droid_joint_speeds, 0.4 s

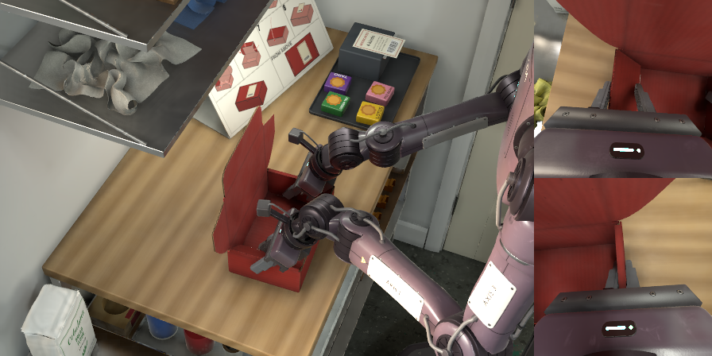R joints 2 12 -33 82 12 -50 25, 519 -123 844, 54 -1 -84, -1 -100 1, 9. L joints 4 14 -41 88 19 -56 28, 511 87 878, 55 2 -83, 3 -100 0, 43. Torso joints 906. Base. Camera 206 915 2135, 22 -62 -76, -94 -33 0

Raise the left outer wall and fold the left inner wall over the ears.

[0.00, 0.00, 0.00, 0.00, 0.00, 0.00, 0.00, 0.93, 0.06, -0.05, 0.09, -0.20, -0.15, 0.10, 0.00, 0.75, 0.000, 0.000, 0.000, 0.000]
